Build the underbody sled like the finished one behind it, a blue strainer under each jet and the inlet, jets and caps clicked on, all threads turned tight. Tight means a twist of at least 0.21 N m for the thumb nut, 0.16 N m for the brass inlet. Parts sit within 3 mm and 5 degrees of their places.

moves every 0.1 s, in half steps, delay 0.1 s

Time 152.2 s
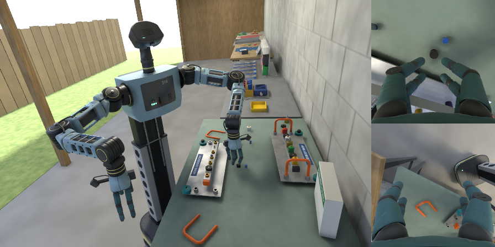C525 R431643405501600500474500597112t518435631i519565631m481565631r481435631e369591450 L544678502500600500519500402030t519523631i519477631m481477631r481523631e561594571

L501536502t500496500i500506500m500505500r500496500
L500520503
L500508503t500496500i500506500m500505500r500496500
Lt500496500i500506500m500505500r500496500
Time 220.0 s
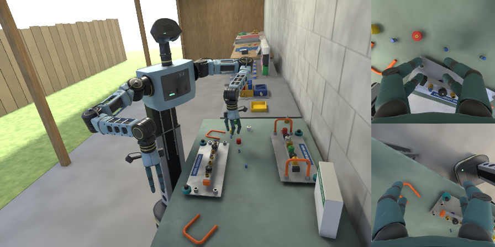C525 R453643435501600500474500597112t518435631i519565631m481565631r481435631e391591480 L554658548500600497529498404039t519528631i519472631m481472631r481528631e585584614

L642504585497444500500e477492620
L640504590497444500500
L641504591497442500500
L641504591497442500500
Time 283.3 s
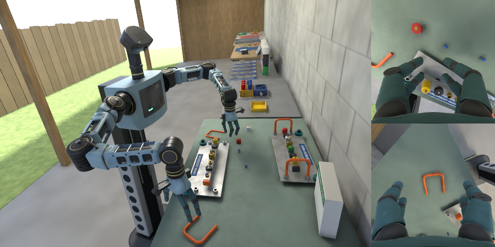C525 R480645398500600501437500578112t518435631i519565631m481565631r481435631e404593413 L549660547500600499535499406037t518527631i519474631m481473631r481526631e525584618

L534554560502494499500
L514556530
L504546512e505510491
L500528503e507502489
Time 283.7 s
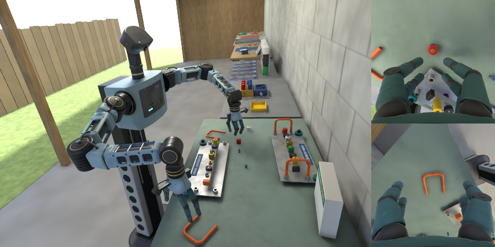C525 R480645398500600500437500578112t518435631i519565631m481565631r481435631e404594413 L557668560500600500539500408037t518527631i519474631m481473631r481526631e522587623

L498514501
hold
hold
hold
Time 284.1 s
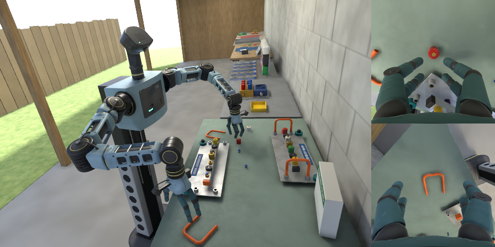C525 R480645398500600500437500578112t518435631i519565631m481565631r481435631e404594413 L557672560500600500539500408037t518527631i519474631m481473631r481526631e523587622

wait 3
L500514500
L500528500
L500546503
L498552501
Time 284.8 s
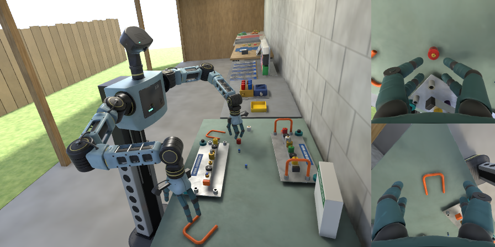C525 R480645398500600500437500578112t518435631i519565631m481565631r481435631e404594413 L557673560500600500539500408037t518527631i519474631m481473631r481526631e523588621

L498548501
L498536501t500495500i500506500m500506500r500493500
L498520501t500489500i500512500m500512500r500487500
Lt500488500i500512500m500512500
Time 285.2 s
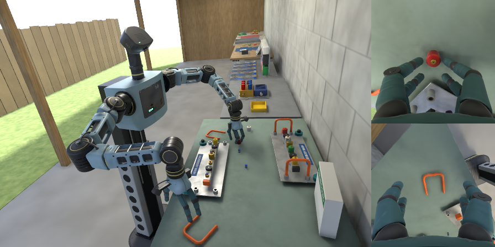C525 R480645398500600500437500578112t518435631i519565631m481565631r481435631e404594413 L557682560500600500539500408035t518526631i519475631m481475631r481525631e524591619

Lt500495500i500502500m500505500r500494500
Lt500499500i500503499m500502500
Lt500491496i500517493m500512495r500487494
Lt500482492i500530486m500524488r500475487
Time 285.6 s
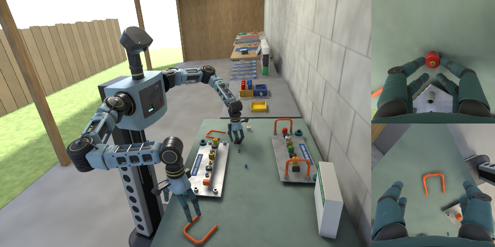C525 R480645398500600500437500578112t518435631i519565631m481565631r481435631e404594413 L557683560500600500539500408025t518519632i519478632m481484631r481515631e524591619

Lt500476489i500538480m500530482r500469481
Lt500477489i500537480m500522486r500478485
Lr500479486
L498496501
